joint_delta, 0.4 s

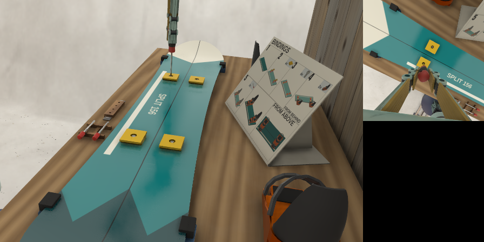R joints 51 32 91 0 56 22, 541 -625 180, 0 -1 -100, -95 -31 0, 32. Torso joints 20. Base. Camera -764 -834 483, 88 10 -46, 14 -99 7

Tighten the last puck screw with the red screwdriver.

R499503497503500881492
